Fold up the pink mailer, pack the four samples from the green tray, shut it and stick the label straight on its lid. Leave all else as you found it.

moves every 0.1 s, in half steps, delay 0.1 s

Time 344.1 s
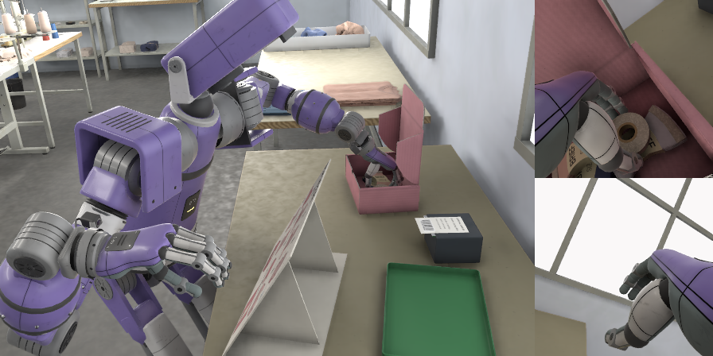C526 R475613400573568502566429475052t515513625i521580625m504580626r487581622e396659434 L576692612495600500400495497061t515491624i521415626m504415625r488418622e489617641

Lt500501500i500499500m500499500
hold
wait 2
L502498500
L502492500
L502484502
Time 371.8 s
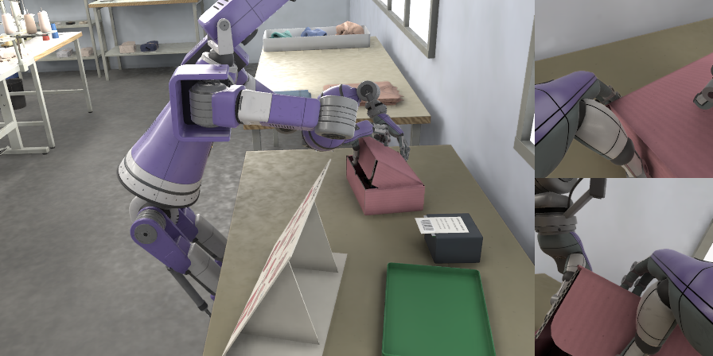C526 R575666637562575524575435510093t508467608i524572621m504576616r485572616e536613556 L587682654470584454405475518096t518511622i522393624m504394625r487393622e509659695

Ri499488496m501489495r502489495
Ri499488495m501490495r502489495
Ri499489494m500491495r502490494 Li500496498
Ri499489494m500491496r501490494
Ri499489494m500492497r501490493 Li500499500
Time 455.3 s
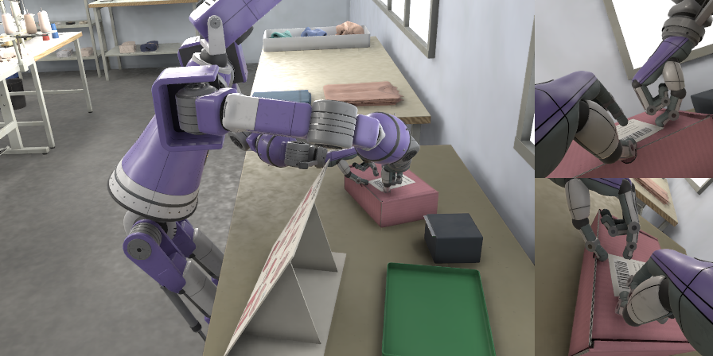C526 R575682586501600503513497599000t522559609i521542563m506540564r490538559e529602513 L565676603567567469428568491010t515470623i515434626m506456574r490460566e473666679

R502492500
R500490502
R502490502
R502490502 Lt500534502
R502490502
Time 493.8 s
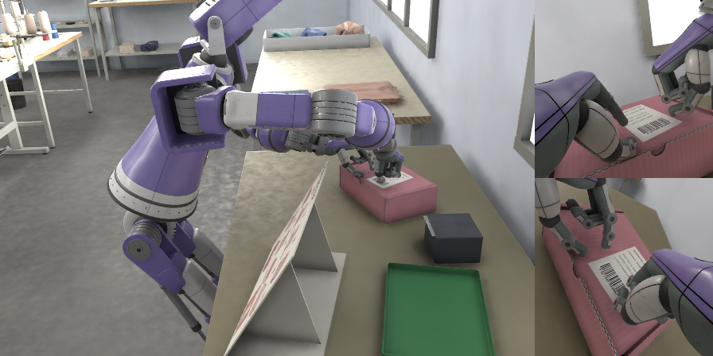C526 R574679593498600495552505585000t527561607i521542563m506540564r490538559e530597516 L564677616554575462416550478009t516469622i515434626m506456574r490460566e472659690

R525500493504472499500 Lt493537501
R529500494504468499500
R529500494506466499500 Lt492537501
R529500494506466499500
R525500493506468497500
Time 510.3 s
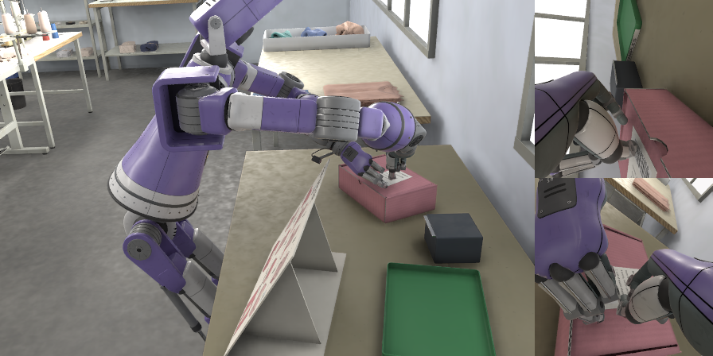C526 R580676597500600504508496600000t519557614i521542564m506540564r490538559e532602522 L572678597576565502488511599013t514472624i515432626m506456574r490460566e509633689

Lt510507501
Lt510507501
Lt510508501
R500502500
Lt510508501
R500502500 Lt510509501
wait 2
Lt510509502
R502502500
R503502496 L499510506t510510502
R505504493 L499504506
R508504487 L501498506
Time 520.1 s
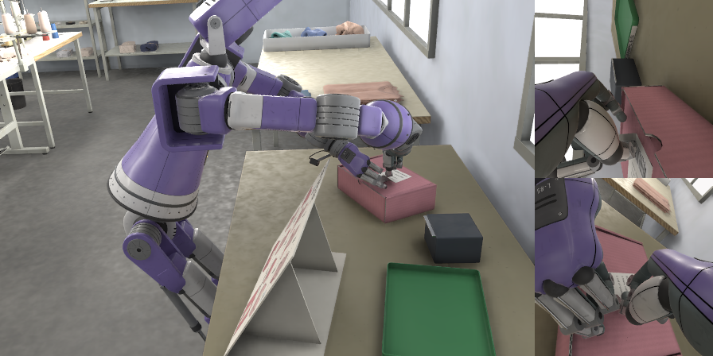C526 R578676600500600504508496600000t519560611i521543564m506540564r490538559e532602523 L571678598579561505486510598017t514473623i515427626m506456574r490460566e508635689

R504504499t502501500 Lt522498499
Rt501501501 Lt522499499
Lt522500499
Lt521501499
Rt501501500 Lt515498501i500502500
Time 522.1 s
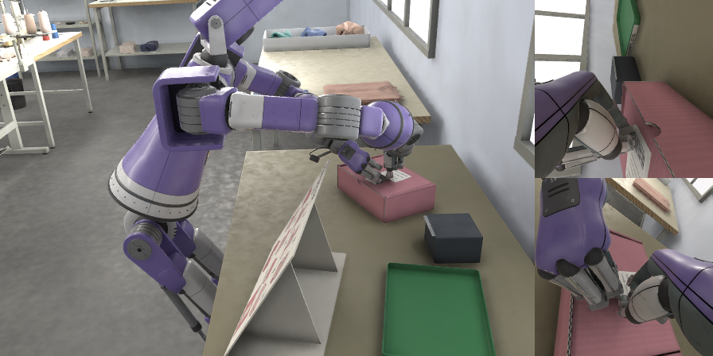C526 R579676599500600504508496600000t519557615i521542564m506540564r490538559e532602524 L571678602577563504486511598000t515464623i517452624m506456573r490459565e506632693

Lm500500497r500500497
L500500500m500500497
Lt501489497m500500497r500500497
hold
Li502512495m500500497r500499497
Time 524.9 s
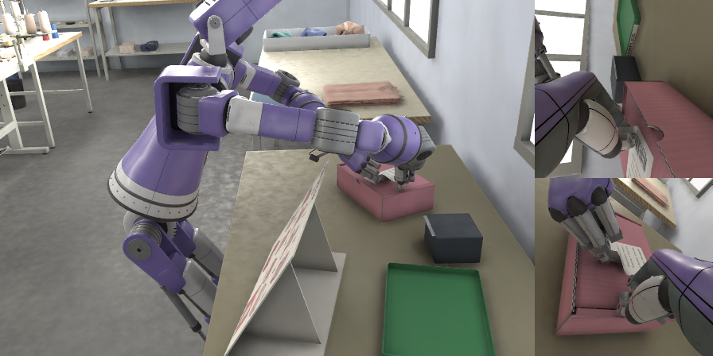C526 R584681588501600505509495599000t520560610i521542564m506540564r490538559e531608520 L571677602577563504486511598000t516464623i518452624m506455563r490457556e506632693

Rt499497500 Lt502478490i502523487
Rt499501498 Lt502479492i503521489m500500499
Rt500505497 Lt503477490i505523487
Rt501507497 L500498500500500502500t503474488i505526484
Rt502509497 L502496500497500504500t504472487i506527483
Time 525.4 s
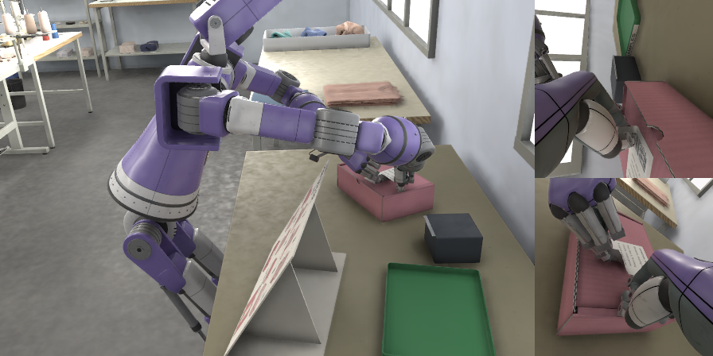C526 R584682588500600505509495600000t520560606i521542563m506540564r490538559e531609520 L571677602577563504486511598000t515463623i517453624m506455562r490456555e506632693

Rt502510498 L502492500497500506500
Rt502509499 L504490501495500507500
Rt502508500 L504488501495502507500
Rt502506501 L504486501495502507500
Rt501503501 L504486499495502507500
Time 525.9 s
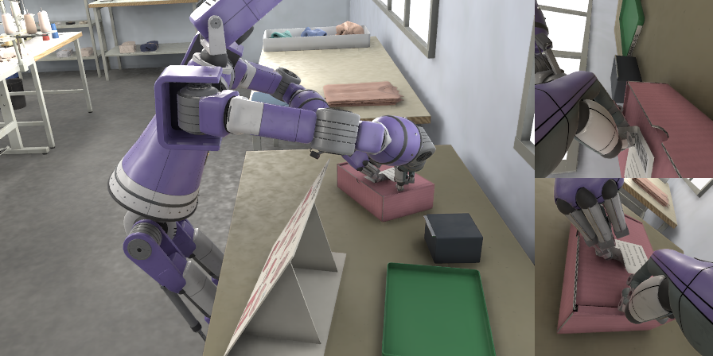C526 R584682588500600505509495600000t521564607i521544564m506540564r490538559e531609520 L571677603574568503484513598000t516463623i517453624m506455562r490456555e507630693

Rt501501502 L504486499495500507500
Rt500498501 L502486498495500507500
Rt499497501 L502484498495500507500
Rt499494502 L502484498495502505500
Rt498495501 L502488500496502503500
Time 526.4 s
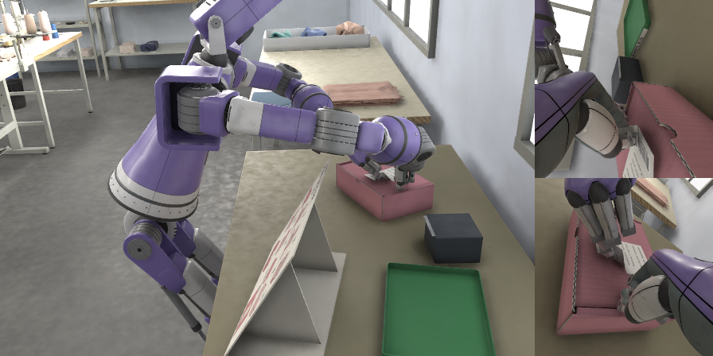C526 R584682589500600505509495599000t521563607i521544564m506540564r490538559e531609520 L572675603568573500483516597000t517463623i517454624m506455562r490456555e508626694

Rt498495502
Rt498496502 L500494500500500500500
Rt498498503
Rt499499504 Lt502472486
Rt499500505
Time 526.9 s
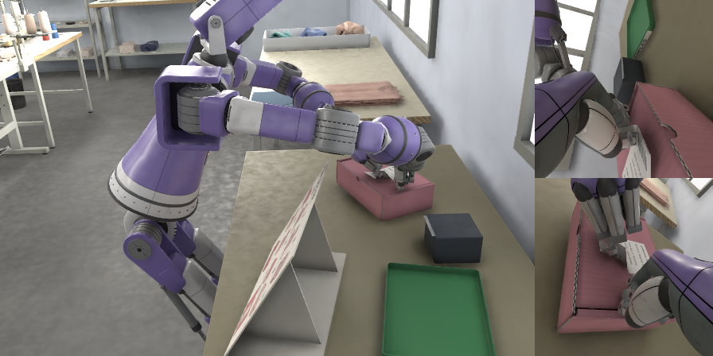C526 R584682589500600505509495600000t520561605i521542563m506540564r490538559e531609520 L572674603567574498483517597000t517463623i517453624m506455562r490456555e509625694

Rt499501506
R498514502t500500506
R498518502t500499506
Rt500498506
R496522501t499497506
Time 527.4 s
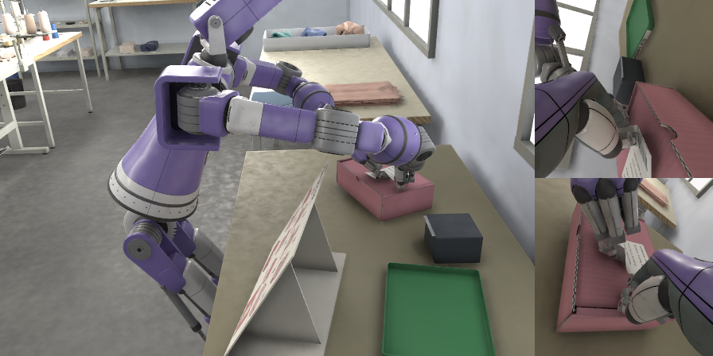C526 R584682589501600505509495599000t521563607i521543564m506540564r490538559e531609520 L572674603567574499483517597000t517463623i517454624m506455562r490456555e508625694

R496526499t499496506
R496528499t499495505
R496528499t498493505
R496528499t498492505
Rt498491505 Lt501471486
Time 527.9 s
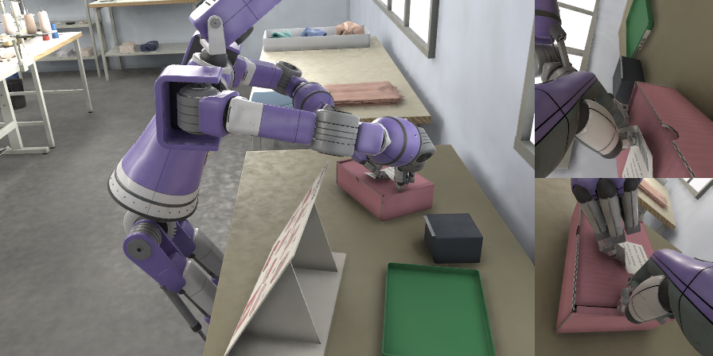C526 R584682589500600506509494599000t521563607i521544564m506540564r490538559e531609520 L572674603567574499483517597000t517463623i517454624m506455562r490456555e508625694

Rt497491505
R496528499
Rt497493506
Rt497494507
Rt498495508
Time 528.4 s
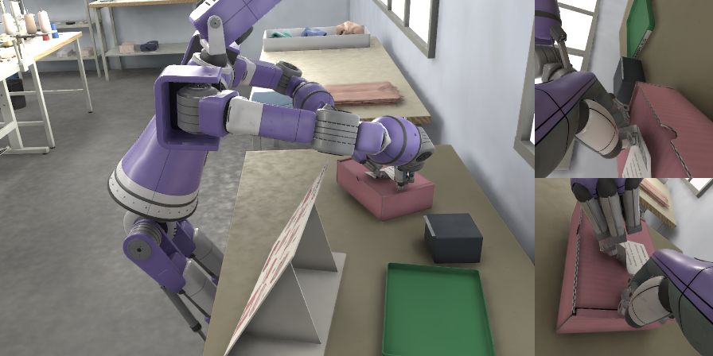C526 R584682589501600505509495599000t521561605i521542563m506540564r490538559e531609521 L572674603567574498483517597000t516463623i517453624m506455562r490456555e509625694

Rt498495509 L498498498
Rt498495509 L498498498498500502500
Rt498494509 L498500498497500504500
Rt498493509 L501500496497502506500
Rt498492509 L501502496497502506500
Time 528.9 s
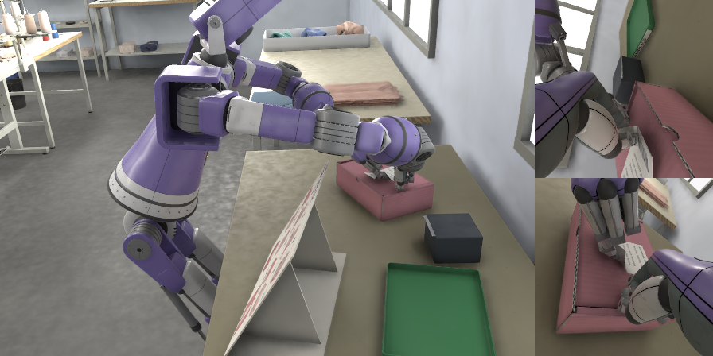C526 R584682589501600506509494599000t521563607i521543564m506540564r490538559e531609520 L572675603566575498482518597000t516463623i517454624m506455562r490456555e508625694

Rt498491508 L502510500497500506500i505526484
R499526496t497489508 L504510503497500506500i505523486
R499522496t497488508
R499512496t497488507e503492504 L502504500500500502500
R499502494t497488505 L502502500
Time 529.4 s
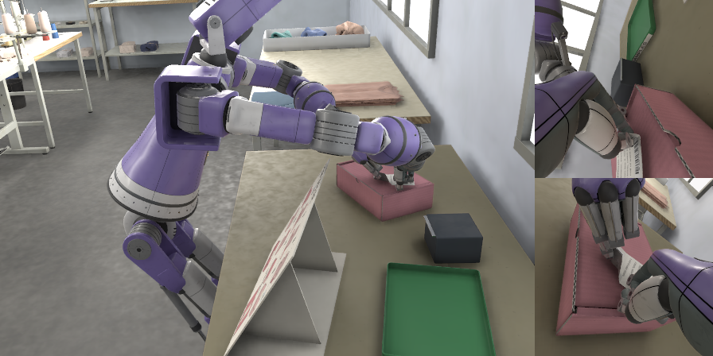C526 R584682590500600506509494599000t521563608i521544564m506540564r490538559e531609521 L572675603563578496482519597000t513464623i518456623m506455562r490456555e509624694

R501494494t497490504
R501486496t497492502 Lt504473488i504520489
R500486502496500499500t499500499 Lt503481493i502512494
R499490508492502501500t502506498 Lt503487495i501506497
R498494518488502500500t502508500
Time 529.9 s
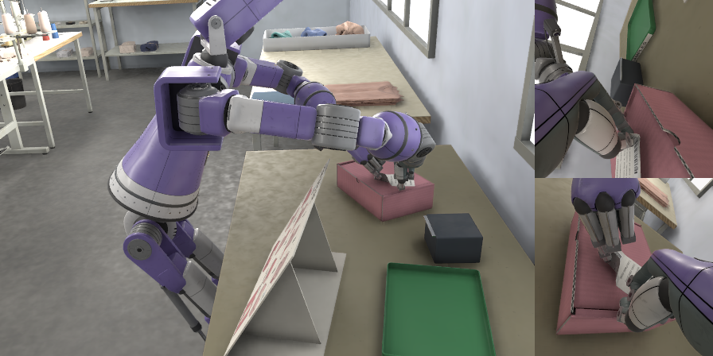C526 R584680589500600504509496600000t518553611i521542564m506540564r490538559e531606520 L572675603562578496482519597000t513464623i518455623m506455562r490456555e509624694

R497498526484502502500
R497500526484502502500t501503502 L500502500t503487496
R497502524484502502500t500501502
R498506514490502501500
R499512508
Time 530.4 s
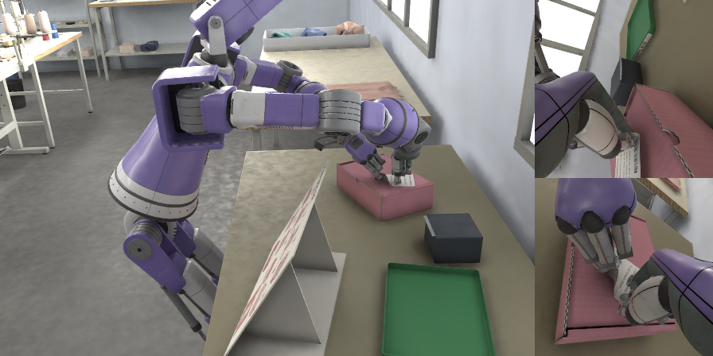C526 R583679594499600490510510599000t519558613i521542564m506540564r490538559e534600529 L572676603562578496482519597000t514464623i518454623m506455562r490456555e509624694

R500516502
R498522500t501503498
R498528502t500502498 Lt504485495i502508497
R498532502t500500499
R498532502t500499499
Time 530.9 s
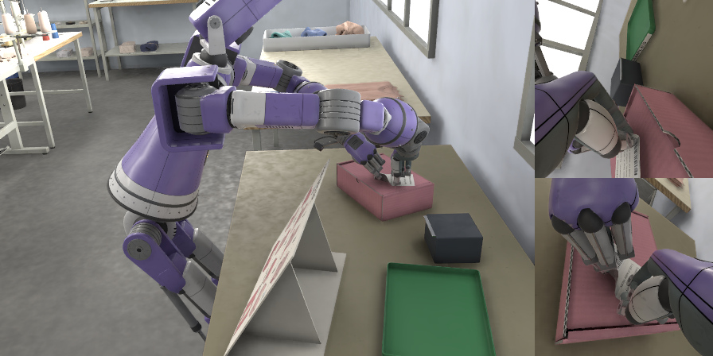C526 R583681594499599489511511599000t520560610i521542564m506540564r490538559e534602530 L572676603562578496482519597000t513464624i518454623m506455562r490456555e509624694

R498532502t500499499e502508512 Li500510496
Rt500500499e502506512
Rt499501500 Lt505485495i500512495
R496520501t499501503 Lt506483494i501513494
Rt499501505 Lt507482493
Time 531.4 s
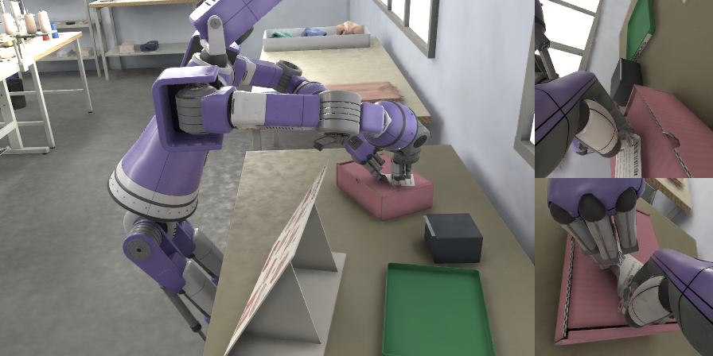C526 R584683595499600490511510599000t521563602i521542563m506540564r490538559e534603531 L572676603562578496482519597000t513463624i519454624m506455562r490456555e509624694

Rt499500508 Lt507481492
Rt500501508 Lt508480492
Rt500502507 Lt508479491i503514493
Rt500500507 L502498500i503515493
Rt500498508 L504496501498500502500t508478491
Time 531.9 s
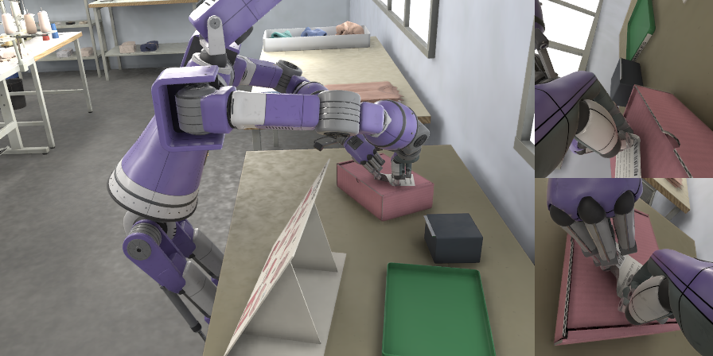C526 R584682595499600491511509599000t521564605i521543563m506540564r490538559e534602531 L572676603562578496482519597000t513463623i518454624m506455562r490456555e509624694

Rt499496508 L504494501t508476490i503517491
Rt499494508 L502494500t509473488i504520489
Rt498493508 L502494500500500502500t509470486i505523487
Rt498492508 L502492500t510468484i505525485
Rt498491507 L502490500498500502500
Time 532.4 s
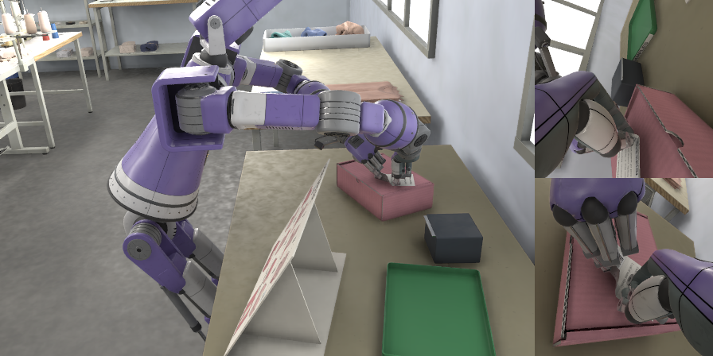C526 R584682595499600491511509599000t522563607i521544564m506540564r490538559e534602531 L572675603561579495482520596000t513463623i518454624m506455562r490456555e509623694

L500490500498500502500
Rt497491506 L500488500498500502500
Rt498492506 L500488500
Rt498493506 L500488500
Rt498494507
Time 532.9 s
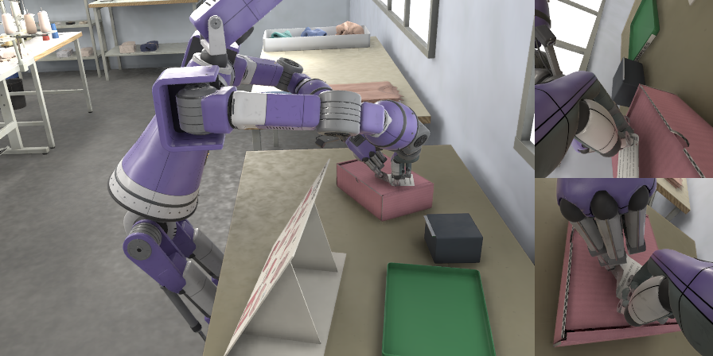C526 R583682595499600491511509599000t522562604i521542563m506540564r490538559e534603531 L573674603560580495481520596000t513462624i518454624m506455562r490456555e510622695

L498490500
Rt498495509
Rt498495510
Rt499498509
Rt499498508 Lt511468483i505524486
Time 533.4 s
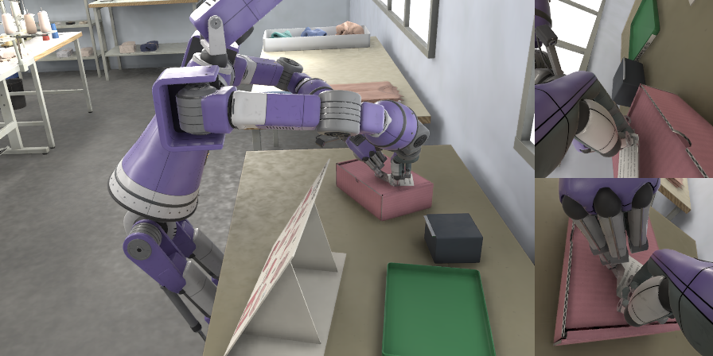C526 R583682595499600491511509599000t523563604i521543563m506540564r490538559e534602531 L573674603560580495481520596000t514463624i518455624m506455562r490456555e510622695

Rt499497509
R496522497t499495509
R496518499t499493509
R496514497t498492509
R496510497t498491509
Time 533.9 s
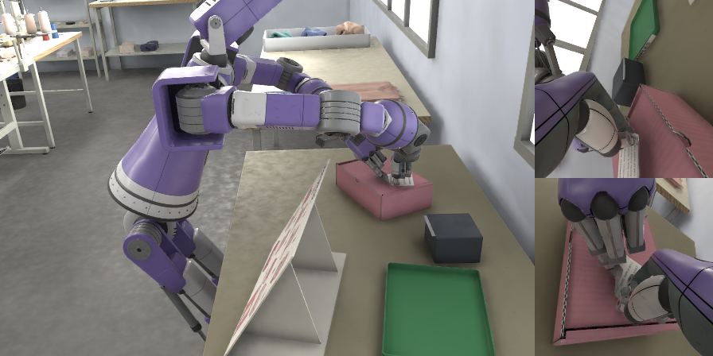C526 R584682595499600491511509599000t523563607i521544564m506540564r490538559e534602531 L573674603560580495481520596000t514463624i518454624m506455562r490456555e510622695

R497506496t498490507 L498490498500500500500
R497502494
R501498494t498492503 L500492500
R503496494t498494502
R507488493t499496501
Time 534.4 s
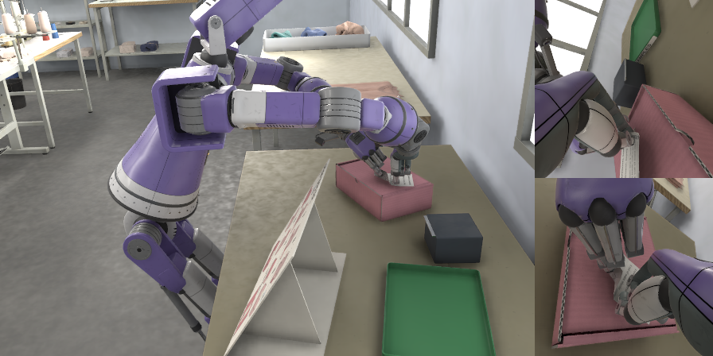C526 R583680595499599489511511599000t522558611i521542564m506540564r490538559e534601531 L572672603560580494481521596000t514462623i518454624m506455562r490456555e510621695

R511482493t500502498 L502502502500500500500t511469484i505523487
R511478493t500506498 L500502500t511477489i503515492
R511480495t498506499 Lt508486494i501509496
R509484495t496504501
R506490497 Lt508486495
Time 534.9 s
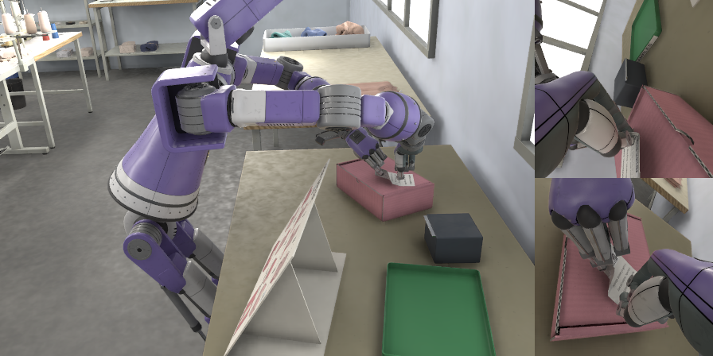C526 R586675593499599489511511599000t520559610i521542564m506540564r490538559e534599530 L572672603560580494482521596000t515462623i517453624m506455562r490456555e510621695

Rt497502501 Lt508485495i502509496
Rt498501501
hold
hold
Li501511496
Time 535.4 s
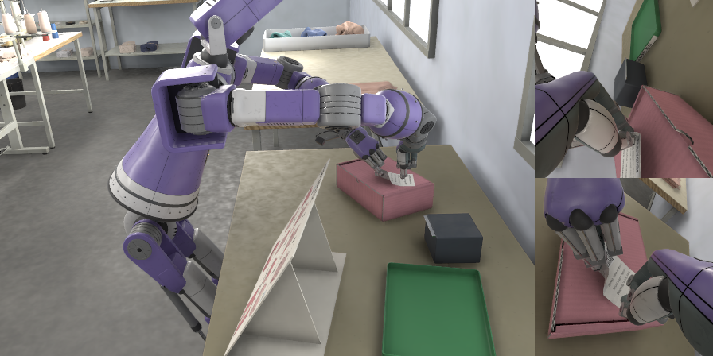C526 R587674593499599489511511599000t516558614i521542564m506540564r490538559e534598530 L573672603560580494482521596000t515463624i519453624m506455562r490456555e510621695

hold
R498498502
Li498513494
R498500500
hold
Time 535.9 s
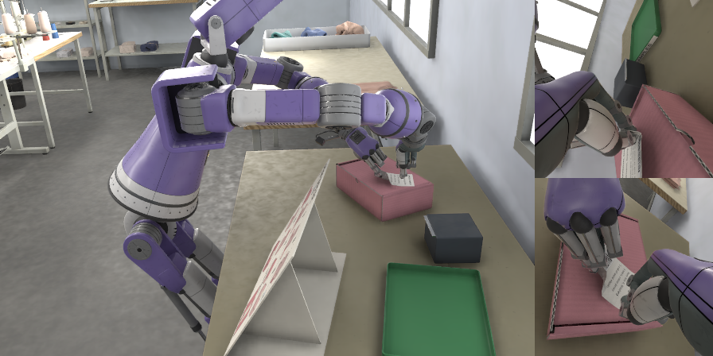C526 R586674593499599489511511599000t516558614i521542564m506540564r490538559e534598530 L572672603560580494482521596000t517462624i522453625m506455562r490456555e510621695

hold
R500500500 L500500500500498500500i501511495
L500500502500494500500
L500500502500490500500
L500498500500488500500i502509496
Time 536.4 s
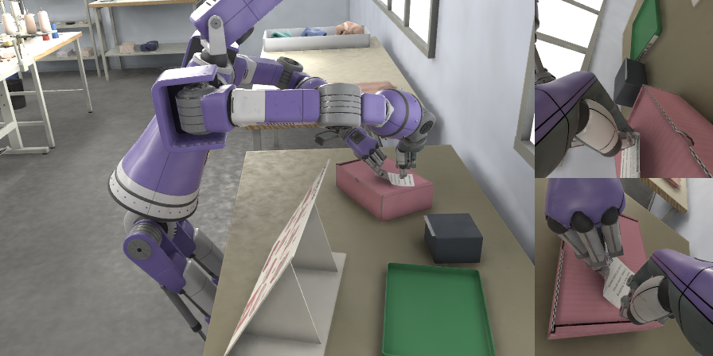C526 R586674593499599489511511599000t516558614i521542564m506540564r490538559e534598530 L572672603560580495480521596000t515463624i517454624m506455562r490456555e509622695

L500498500500488500500
L500498502500488500500
L500498502500486500500i501511495
L500498500500486500500
L500498500500490500500i499513494
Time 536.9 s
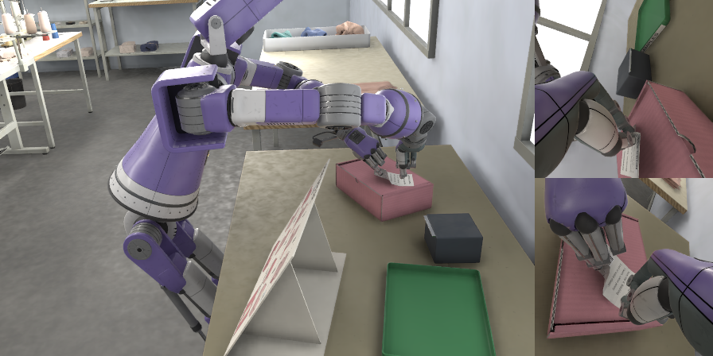C526 R586674593499599489511511599000t516558614i521542564m506540564r490538559e534598530 L572672604560580502469521593000t516463624i521453624m506455562r490456555e509625694

L500498502500492500500i496514493
hold
L500500500i500512494
Li501510496
hold
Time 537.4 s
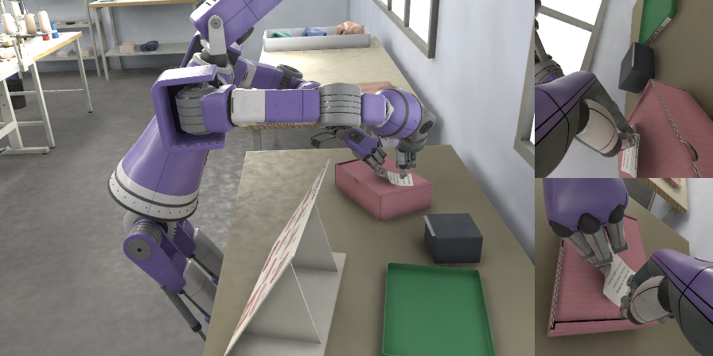C526 R586674593499599489511511599000t516558614i521542564m506540564r490538559e534598530 L572671604560580505463521591000t515464624i517454624m506455562r490456555e509627693

hold
R497504496
R493508493504502501500
R489512488506504499500
R488514484508504499500
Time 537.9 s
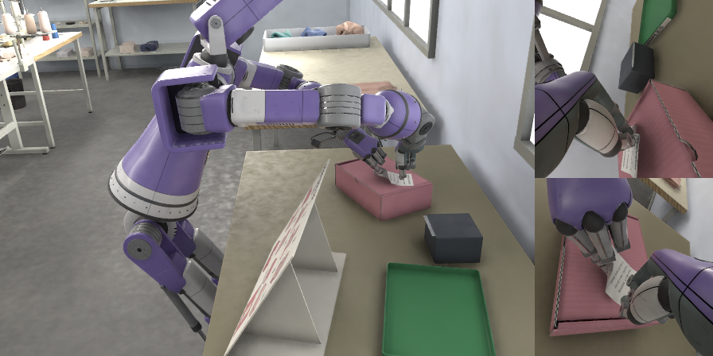C526 R585674592499599490511511599000t516558614i521542564m506540564r490538559e534598529 L572671604560580505464521591000t515464624i517454624m506455562r490456555e509627693

R486514484508504499500e492502469
R488514486508504499500e492500473
R491514491506502499500
R495516495
R498516500
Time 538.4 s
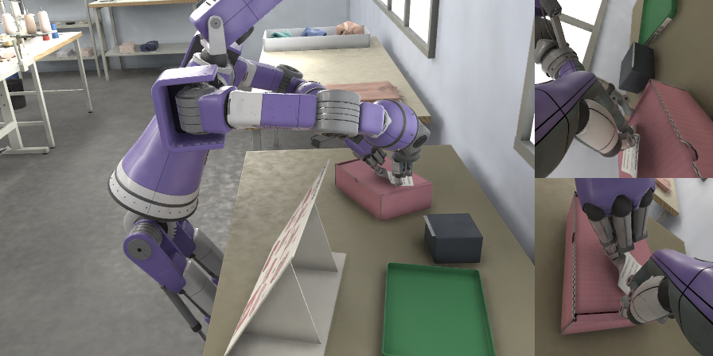C526 R582678589500600496515504599000t516558614i521542564m506540564r490538559e532600521 L572671604560580505464521591000t515464624i518454624m506455562r490456555e509627693

R500518500
R500518500t500503499
R500524500t503501499
R500530502t505499500
R497534504498500502500t504497501
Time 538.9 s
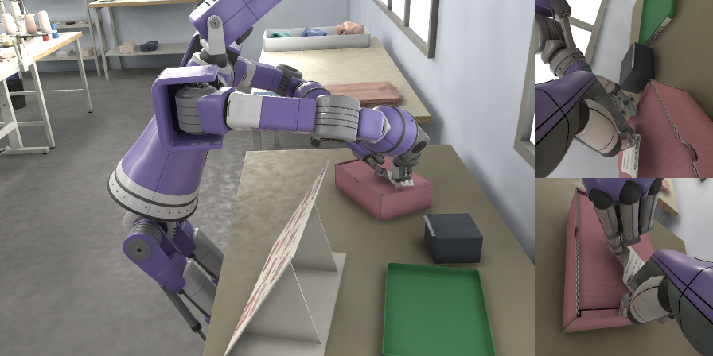C526 R582681588500600498515502599000t517560612i521542564m506540564r490538559e532602521 L572671604560580506464521591000t515464624i518454624m506455562r490456555e509627693

R496532501t502495501 Lt509480492i502511495
R494534501t501496500 Lt509477490i503514493
Rt501497500 Lt509474488i503517491
Rt501498501 Lt510471486i505520489
Rt501499504 Lt510469485i505524487
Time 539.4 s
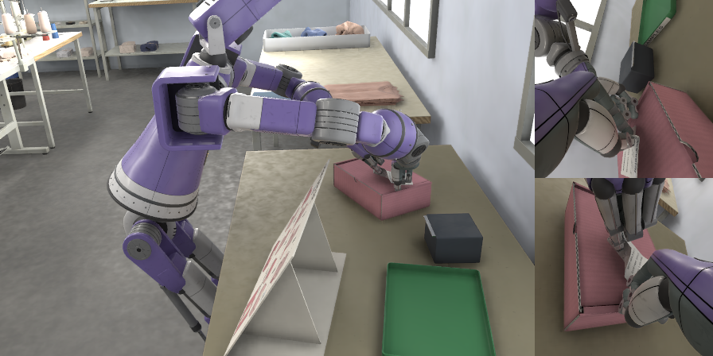C526 R583683589500600498515502599000t520562604i521542563m506540564r490538559e532604522 L572671604560580506463521591000t514463624i518454624m506455562r490456555e509627693

Rt501499506 Lt510468483i505525485
Rt501499508 L502500500500502500500t511468483
Rt501500508 L502502502500506498500i505524486
Rt501500508 L501502506501512496500
Rt501498508 L501504510499522494500
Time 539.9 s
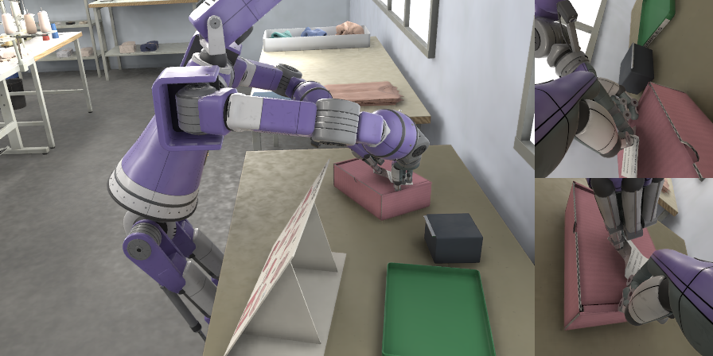C526 R583683589500600498515502599000t521564605i521543563m506540564r490538559e532604521 L572671604560580505465521592000t514462623i518455624m506455562r490456555e509627693

Rt500495509 L500504516499530494500
Rt500492509 L500504518499532492500
Rt499490510 L501504520499530492500
Rt498488510 L501504520499528492500
Rt498486510 L503504523499526492500
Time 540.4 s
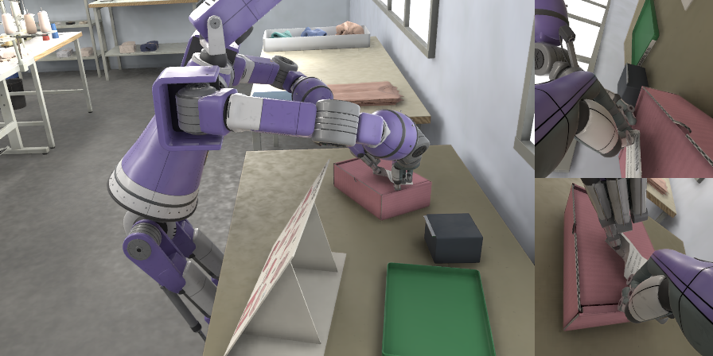C526 R583682589500600500516500599000t521564606i521544563m506540564r490538559e532604521 L571672606565575488491523597000t515461623i517453624m506455562r490456555e506620699

Rt497484510 L503506521497522492500
Rt497483510 L505506523497520492500t509470484i506527484
Rt497483510 L505506523497520492500
L505506525497520492500t506472485i506529483
L505508523499516492500t505473486i507531482
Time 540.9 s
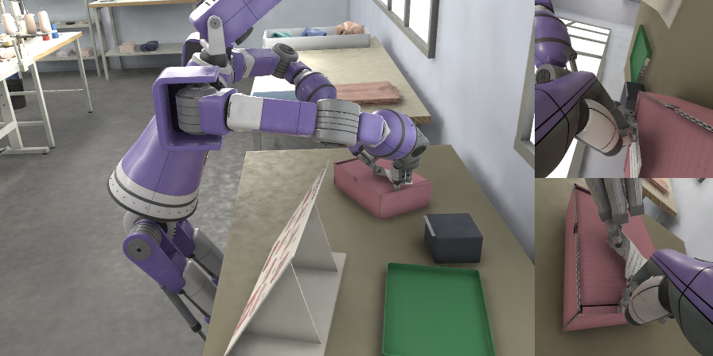C526 R582683590500600499515501599000t521562605i521543563m506540564r490538559e532604522 L571672609566569471514527595000t519460623i517450625m506455562r490456555e507611700

L502504514499512494500i506528484
Rt498486512 L502502502500506498500t503473486i507530483
Rt498487513
Rt499490512
Rt500491511
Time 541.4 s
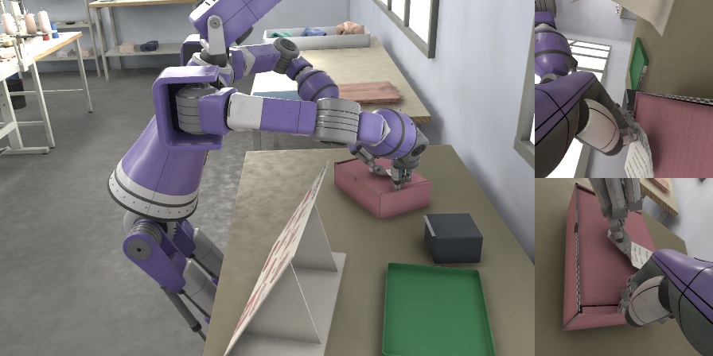C526 R583683590500600498515502599000t521562605i521542563m506540564r490538559e532604522 L571673612567565464524527593000t520460623i517452625m506455562r490456555e507607700

Rt499490511 Lt502476489i506527485
Rt499489511 Lt500484493i504520490
Rt498488511 L504502501t499490496i502513494
Rt498487511 L506504501
Rt498486511 Li501515493
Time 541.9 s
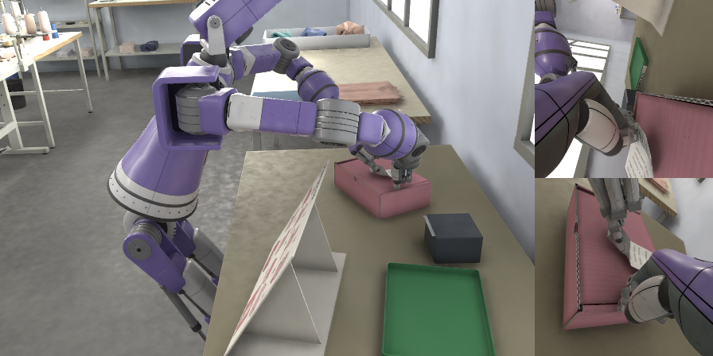C526 R583682590500600499515501599000t522564606i521543563m506540564r490538559e532604522 L571673612566566464524526593000t520461623i519451625m506455562r490456555e508607700

Rt497485511 Lt497488496i496516493
Rt497484511
Li501514494
Rt497484510 Lt502485495
L506500503
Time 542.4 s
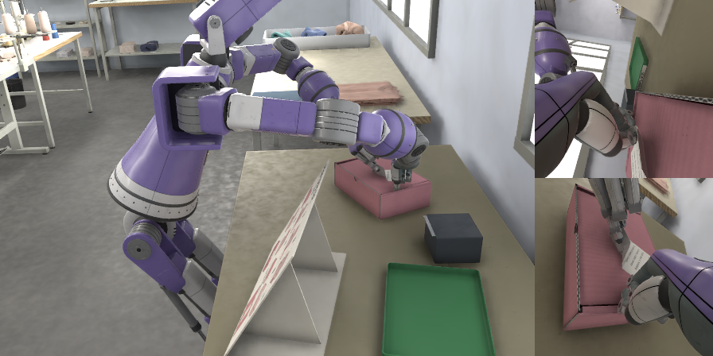C526 R582683590500600499515501599000t521562605i521543563m506540564r490538559e532604522 L571673612566566464524526593000t518463624i517453624m506455562r490456555e508608700

Rt498485510 L505498507500502500500t501485494
Rt498486510 L506498513t501484494i503516493
Rt498487511 L508498515500502500500t501481492i504519490
L508498517500502500500t501479491i505523488
Rt498488512 L508498517500502500500t500476489i506527485
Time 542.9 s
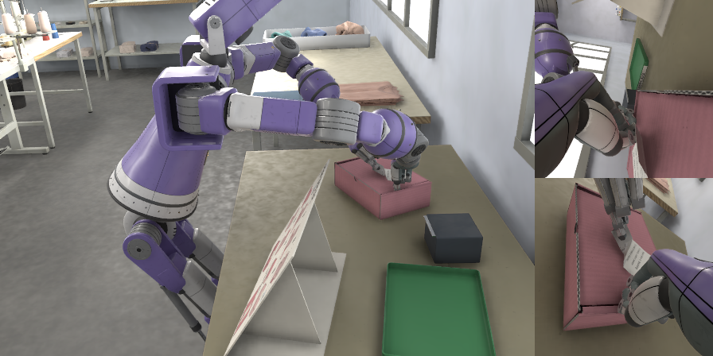C526 R582683590500600498515502599000t521562605i521542563m506540564r490538559e532604522 L572672614566566463525527593000t519461623i517451625m506455562r490456555e508606700

Rt499488512 L508500519t500475488i507531482
Rt499489512 L507500521502500500500i507534480
L508500519502502500500t499476487i508534479
Rt498486512 L506500515i507532481
Rt498485512
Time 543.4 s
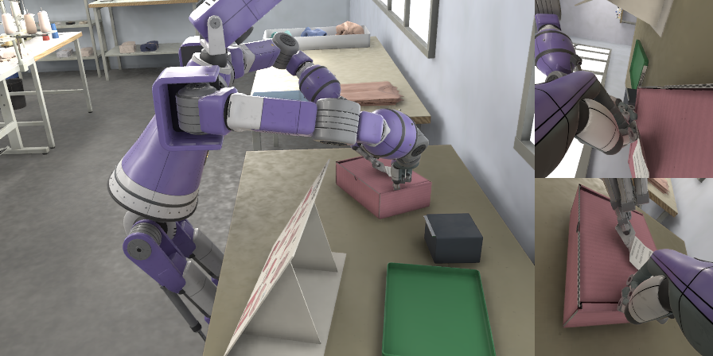C526 R582683590500600499515501599000t522564605i521543563m506540564r490538559e532604522 L573672618565566462527527592000t521460623i517452625m506455562r490456555e507603701

Rt497484512 Lt497474487i507531481
hold
Rt497483512
Rt497482512 L503502496500496500500
L501502494500492500500
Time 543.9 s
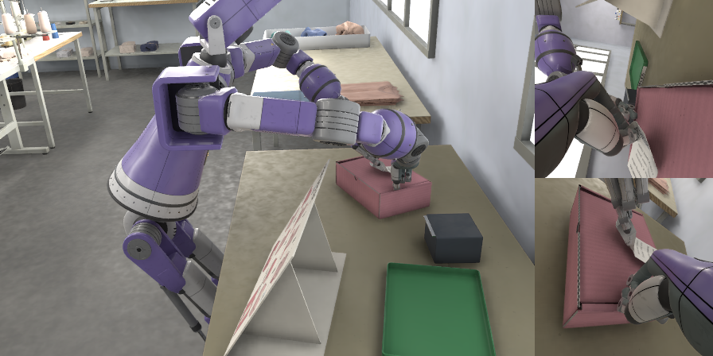C526 R582683590500600499515501599000t522563606i521543563m506540564r490538559e532604522 L573671619565566462528527592000t520460623i517452625m506455562r490456555e507603701

Rt497482511 L497502490500486500500t496474487
L496504483500482500500
L494504481500478500500
Rt497483511 L495502479500476500500t495474487i507532480
L494502481500476500500
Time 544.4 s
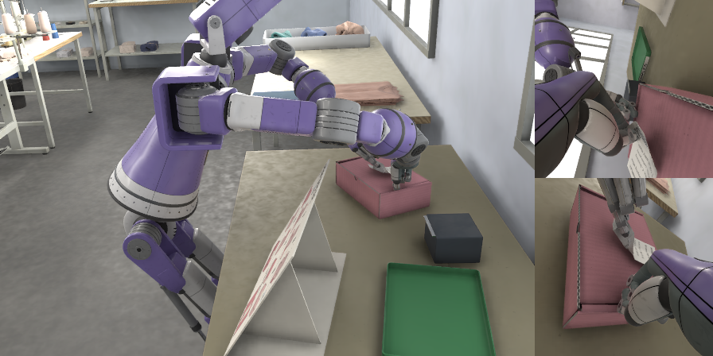C526 R582683591500600499515501599000t521562605i521543563m506540564r490538559e532604522 L572672616570566471515527595000t520460623i517452625m506455562r490456555e503611703

Rt497484512 L494502481500478500500
Rt497485512 L498500486500480500500
Rt498485513 L500500488500484498500
Rt498486513 L501500492498488498500
Rt498487512 Lt495475487
